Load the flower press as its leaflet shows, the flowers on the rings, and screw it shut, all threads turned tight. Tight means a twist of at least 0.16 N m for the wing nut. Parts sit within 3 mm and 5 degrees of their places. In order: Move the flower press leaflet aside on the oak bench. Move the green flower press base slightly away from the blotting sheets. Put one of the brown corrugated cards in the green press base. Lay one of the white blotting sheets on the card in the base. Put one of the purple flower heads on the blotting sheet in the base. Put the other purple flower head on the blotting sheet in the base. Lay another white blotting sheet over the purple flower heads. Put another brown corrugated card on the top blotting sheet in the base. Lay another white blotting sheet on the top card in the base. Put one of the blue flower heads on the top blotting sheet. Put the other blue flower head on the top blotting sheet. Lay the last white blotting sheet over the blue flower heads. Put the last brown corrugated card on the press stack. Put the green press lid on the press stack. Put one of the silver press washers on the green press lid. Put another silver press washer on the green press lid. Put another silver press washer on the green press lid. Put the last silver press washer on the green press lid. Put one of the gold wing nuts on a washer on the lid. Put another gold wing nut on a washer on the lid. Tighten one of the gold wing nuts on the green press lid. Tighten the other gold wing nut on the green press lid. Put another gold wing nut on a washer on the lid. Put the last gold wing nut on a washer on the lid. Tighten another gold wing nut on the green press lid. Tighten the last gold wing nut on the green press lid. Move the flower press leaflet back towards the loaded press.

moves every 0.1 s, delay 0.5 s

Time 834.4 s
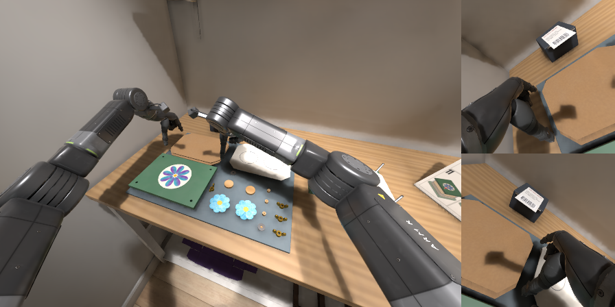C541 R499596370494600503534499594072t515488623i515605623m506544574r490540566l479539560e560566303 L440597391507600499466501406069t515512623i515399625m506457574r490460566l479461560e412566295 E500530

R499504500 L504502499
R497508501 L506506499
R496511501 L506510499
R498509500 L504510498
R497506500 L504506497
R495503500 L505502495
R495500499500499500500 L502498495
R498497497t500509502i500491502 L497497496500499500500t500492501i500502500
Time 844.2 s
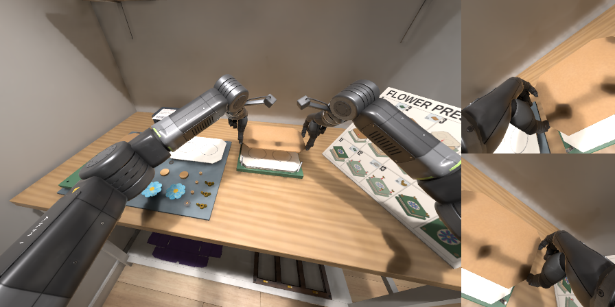C541 R570586367494600502516499599039t514510624i515585625m506544575r490540566l478539559e613566282 L512585376506600500484501401040t515491625i515416626m506456574r490460566l478461560e446560304 E500530

hold
R493501494 L503501492
R492504488t507502500 L501504487t506498499i502501499
R490507483 L500507483
R490508483 L499507482
R491508487t506502500 L500508486
R493507494 L502507492t507499501
R494506498 L504506497t506499501i501502501
R495506499t506502501 L504506497
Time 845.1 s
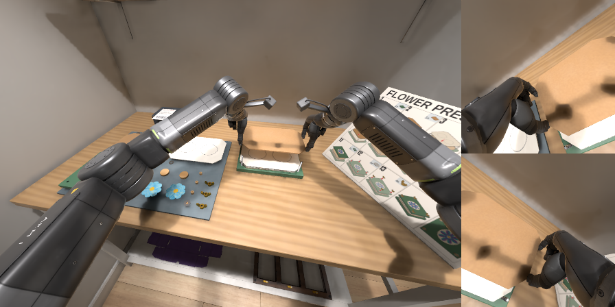C541 R570587365494600502516499599040t514509624i515584625m506544575r490540566l478539559e614567281 L512587374506600500484501401040t514491624i515416625m506456574r490460566l478461560e444561304 E500530

R495507499 L504508497
R495510499i502498500 L504510497t506498500
R495516499t506502500 L504515498
R495520499 L504518498
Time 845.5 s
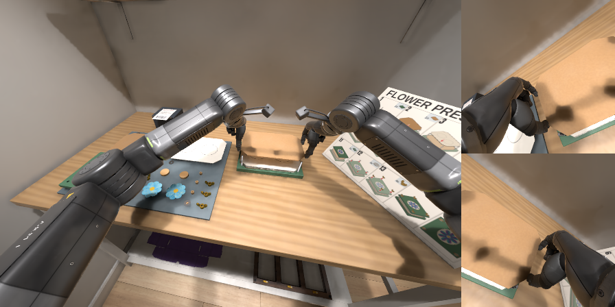C541 R569590361494600502516499599039t514510624i515584625m506544575r490540566l478539559e616569278 L511590370506600500485501401040t514490624i515416624m506456574r490460566l478461560e440565304 E500530

R495517499 L504517497
R495511499t505499500i502500501 L503511497t505500501i502499501
R498504498i502501501 L500504498
R501501498t505499500 L497500499t505500500i502499500
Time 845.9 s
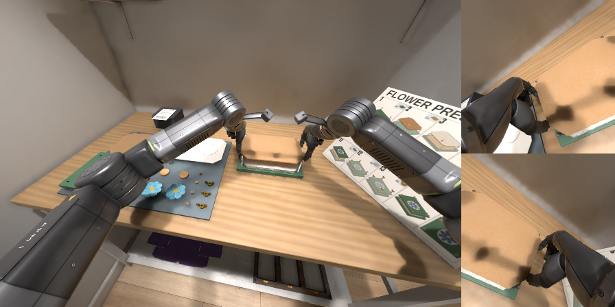C541 R569593361494600502516499599039t514510625i515584625m506544575r490540566l478539559e616570278 L511594370506600500485501401040t514490624i515416625m506456574r490460566l478461560e440567303 E500530

R503499498i502501500 L496499499t505501500
R503499498t503499500 L496499499t503501500i501499500
Rt502499500i500501499 L497499500t502501500i500499500
Rt501499500i498501499 Lt501501500i499499500
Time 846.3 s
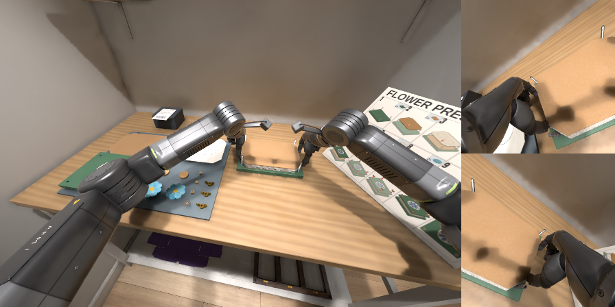C541 R569600361494600502517499599039t514510624i515585625m506544575r490540566l478539559e617573276 L511600370506600500484501401040t514491624i515415625m506456574r490460566l478461560e439570302 E500530

Rt498499500 Lt499501500
Rt497499500 Lt498501500i499500500
Lt497501500
hold
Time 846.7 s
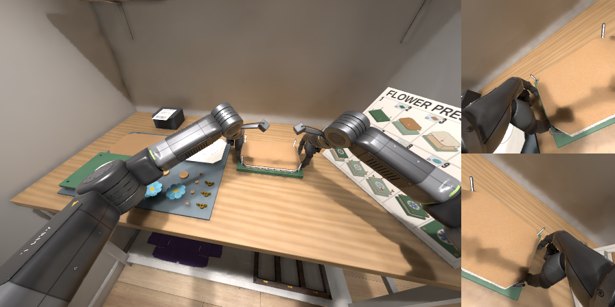C541 R570601360493600502516499599041t517509624i517586626m506544575r490540566l478539559e618574275 L510601370507600500484501401041t517491625i517414626m506456574r490460566l478461560e438571302 E500530

hold
R498498499 L497499499
hold
hold
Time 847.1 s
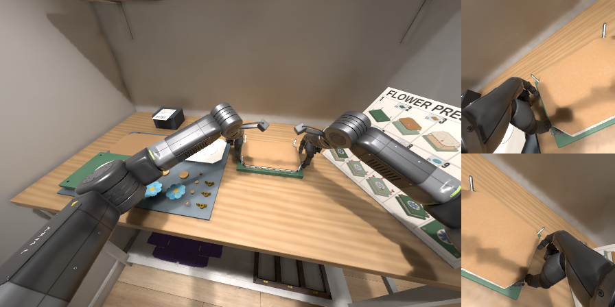C541 R570601360493600502516499599043t516508624i515587625m506544575r490540566l478539559e618574275 L510601370507600500484501401043t516492625i516414626m506456574r490460566l478461560e438571302 E500530

hold
R499492499 L499491499
R498483499 L498483499
R494471500 L495471500e499483502
R488466501500501500500t500502500i500498500 L488466500t500499500i499502500
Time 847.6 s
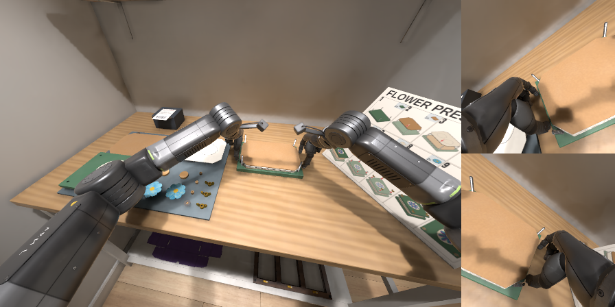C541 R570601360493600502516499599043t515507624i515587625m506544575r490540566l478539559e618574275 L509601370507600500484501401043t515493625i515414626m506456574r490460566l478461560e438571302 E500530

R476466503t500504500i500494500m500500498r500500499l501500499e483485520 L474466503500499500500t500498500i500503500m500500499r500500499l501500499
R462474505500502500500t500502500i500498500m500500499r500500501l501500500e475487526 L460475505500498500500t500496500i500504500m500500497r500500497l501500497
R451485507500503500500r500500501e468491529 L448486507t500501500i500500499m500500501r499500500l501500500
R445494507500503499500t500499500m500500501l500500501 L443494508500498500500t500496500i500504500m500500499r500500499l500500499
R445498508500503499500 L442498508500497500500t500501500i500499500m500500501r500500501l500500501
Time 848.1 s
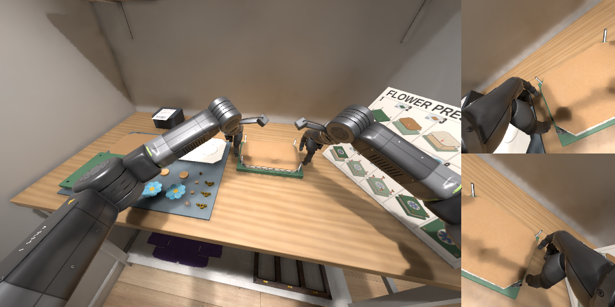C541 R569596360493600502516499599043t515507624i515587625m506544575r490540566l478539559e617572276 L509596370507600500484501401043t515493625i515414626m506456574r490460566l478461560e437568303 E500530

R445499507500503500500 L442499508500497500500r500500501l500500501
R445498507 L442499508500497500500t500501500m500500501
R444498507501502500500 L442498508
R445499507501503500500e453492519 L442498508500498500500e472498488
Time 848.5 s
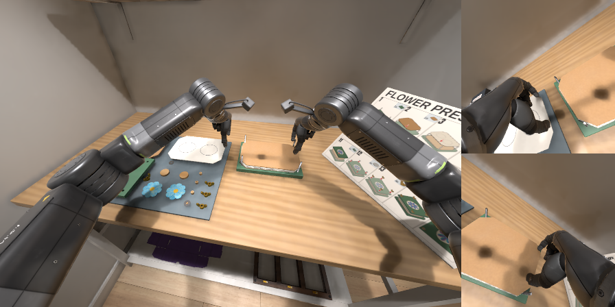C541 R559586362493600502518499598038t515510624i515583625m506544574r490540566l479539559e608567286 L498586372507600501486502401039t515490625i515417626m506456573r490460565l479461558e428564302 E500530

R445499508500503500500 L441499508500497500500e474497488
R446498508500503500500 L442499508500497500500e477497488
R447500507500503500500 L445500507500497500500
R455508505 L453508506
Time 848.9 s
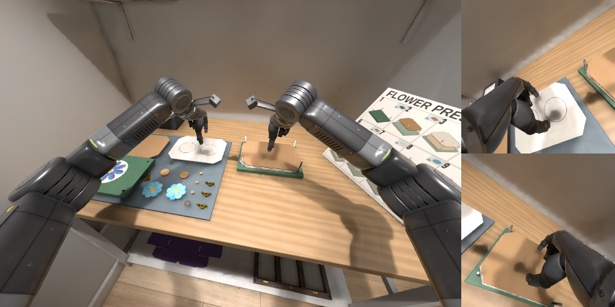C541 R535585366493600502522499597040t515509624i515584625m506544574r490540566l479539560e592566296 L473586376507600501490502401040t515491625i515416625m506456574r490460566l479461559e415565297 E500530

R466517504501502500500 L465516504500498500500
R482520502 L481519502
R493517500 L493516501
R501509499 L500509499
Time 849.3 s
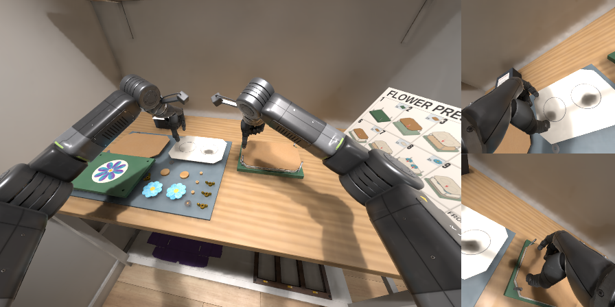C541 R513585369494600502526500597040t515509624i515584625m506544574r490540566l479539560e573562302 L450585380507600501493501400039t515490625i515416625m506456574r490460566l479461560e405564292 E500530

R502503499 L502503499
hold
hold
hold
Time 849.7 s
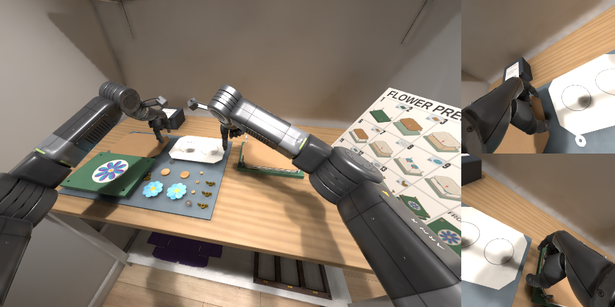C541 R499591371494600502529499596040t515509624i515584625m506544574r490540566l479539560e560563304 L435591382508600501496501400039t515490625i515416625m506456574r490460566l479461560e400567288 E500530

hold
R502499499 L502499499
L503499498
R502499499
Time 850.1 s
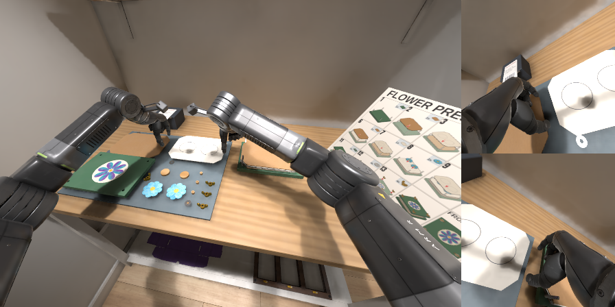C541 R499593371494600503529499596040t515509624i515584625m506544574r490540566l479539560e560565304 L434593382507600501496501400039t515490625i515416625m506456574r490460566l479461560e399568288 E500530

hold
hold
R502504498 L501503499
R502510498 L502509499
R502518498 L503516499
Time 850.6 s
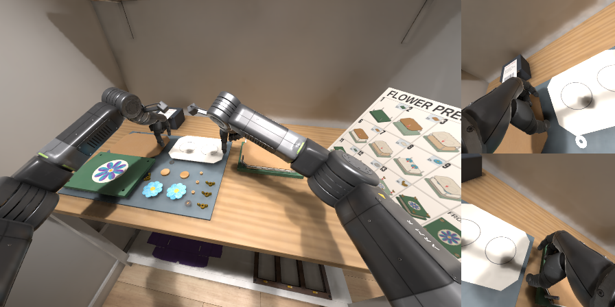C541 R499594371494600503529499596040t515509624i515584625m506544574r490540566l479539560e560565304 L435594382507600501496501400039t515490625i515416625m506456574r490460566l479461560e400568288 E500530

R502520499 L503519499
R502518499 L503517499
R501513499 L502514499
R501507498 L501506499
hold
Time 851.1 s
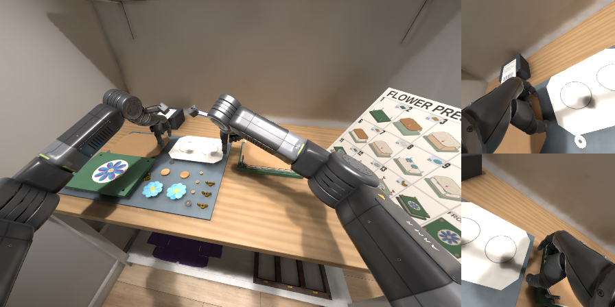C541 R499596371494600503529499596040t515509624i515584625m506544574r490540566l479539560e560567304 L435595382507600501496501400039t515490625i515416625m506456574r490460566l479461560e399569288 E500530

L501499498
L501499499
hold
hold
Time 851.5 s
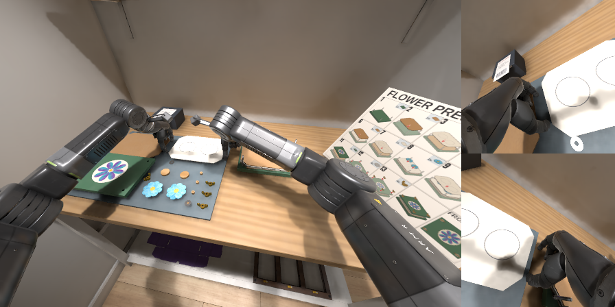C541 R500603371494600503529499596040t515509624i515584625m506544574r490540566l479539560e561571303 L436602382507600501496501400039t515490625i515416625m506456574r490460566l479461560e399573287 E500530

hold
hold
R497499500 L504498498
R494499501e493495501 L506498498
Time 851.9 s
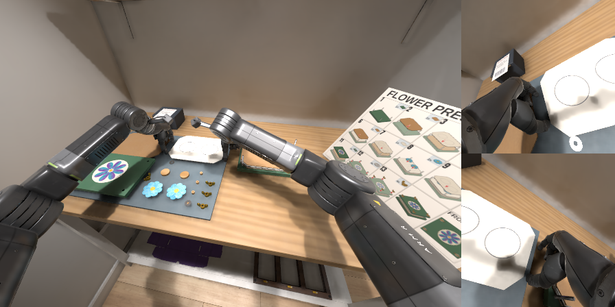C541 R500604371494600503529499596040t515509624i515584625m506544574r490540566l479539560e561571303 L436604382507600501496501400039t515490625i515416625m506456574r490460566l479461560e399573287 E500530

R491498501 L508498498
R493498501 L507499499
L506498499
R498498499500500501500 Lt504501500
R499497499498500501500t505500500 L503497498498500501500
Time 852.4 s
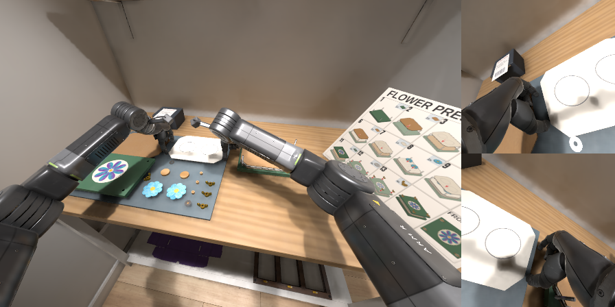C541 R499604371494600503529499596040t515509624i515584625m506544574r490540566l479539560e561571303 L436603382507600501496501400039t515490625i515416625m506456574r490460566l479461560e399573287 E500530

R499495498495500502500 L503495498495500501500t506501500
R499493498493500502500t507499500 L503493498493500501500t507501500
R499492497492500502500t507499501 L503492498492501501500t508501500
R498493497494497502500t508499501 L504493497493504501500
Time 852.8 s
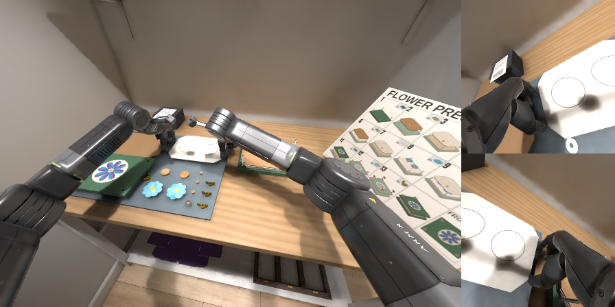C541 R497604372494600503529499596039t511510624i515584625m506544574r490540566l479539560e558570303 L438603382507600501495501400039t511490624i515416625m506456574r490460566l479461560e400573287 E500530

R496494497495493502500 L505494496495507500500t509501500
R496496497497492502500t509499500 L506495496497508499500
R496497497499492502500t510500500 L505497496498507499500t509500501
R496498497 L505498497499505499500t509500501
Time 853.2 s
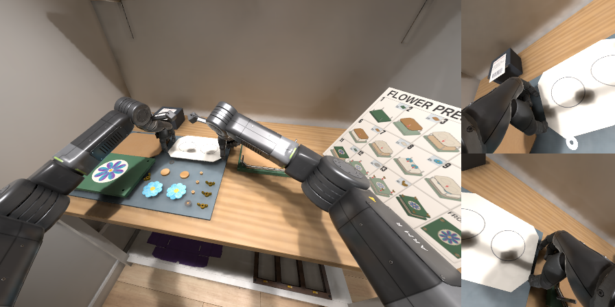C541 R496602371493600496528506596039t511510624i515584625m506544574r490540566l479539560e557569303 L438602381506600494495494400039t511491624i515416625m506456574r490460566l479461560e402572289 E500530

R497497498t510500501 L505497498t509500501
R497492498501500500500t510500501i501500501 L505492498501501499500
R497485497503500500500 L506485497503500499500t509499500e497494499
R497475497506500500500t510501500 L506475497506500499500
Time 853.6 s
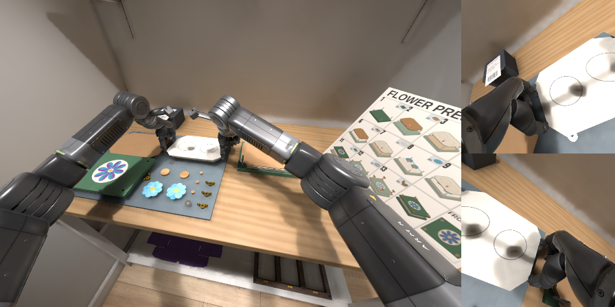C541 R496601370492599489520512597040t512509624i515584625m506544574r490540566l479539560e556567303 L438601380505599487486488402040t513491624i515416625m506456574r490460566l479461560e405569291 E500530

R500467497508500499500t504501500i501497500m500500499r500500499l500500499 L508467497508500498500t503498500i501503500r500500499
R512466496509500499500t502502500i501495500m500500497r500500497l500500498 L520466496509500498500t502497500i502505500m500500497r500500498l500500498
R526471496507500499500l500500497 L535471496507500498500t501497500i501504500r500500497
R542482496504500500500t502503500m500500497r500500497e539497497 L550482496504500499500i501502500m500500497l501500497
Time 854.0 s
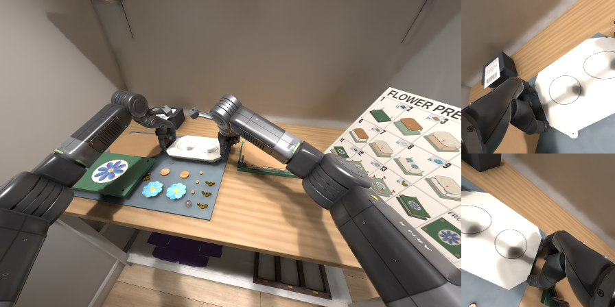C541 R496599370492599490517512598041t513508625i514584625m506544574r490540566l479539560e557567303 L438599380505599487483488402040t514491625i514416625m506456574r490460566l479461560e405569291 E500530

R551491497t503503500i501498500m500500497l501501498e545502493 L558491496502500499500i501501500r500499498
R555498496t503502500i501499500r500501498e547505490 L562498495t503499500
R556499496500499500500 L562498495i502500500r500499500
R555498495i502500500m500500501r500501500 L561498495m500500501r500500501l500500501
